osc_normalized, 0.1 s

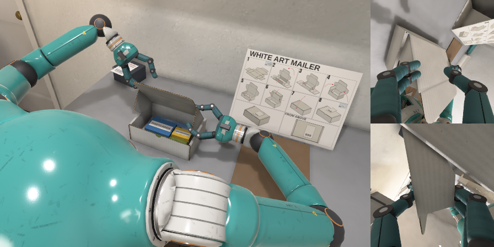R 470 -93 945, 8 100 -2, -80 5 -60, 50, tips 0 -38 145, 12 29 145, -12 29 145. L 529 116 1004, 0 -71 -70, 41 -64 65, 46, tips 0 32 145, 12 -31 146, -12 -31 146. Base. Camera -157 -288 1503, 70 25 -67, 38 -92 5

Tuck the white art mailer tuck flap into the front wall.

[0.000, 0.000, 0.000, 0.000, 0.000, 0.000, 0.44, 0.000, 0.000, 0.000, 0.000, 0.000, 0.000, 0.000, 0.000, 0.000, 0.004, -0.037, 0.027, 0.027, 0.059, 0.095, 0.25, 0.000, 0.000, 0.000, 0.000, -0.010, -0.001, 0.000, 0.000, 0.000, 0.000, 0.000, 0.000]
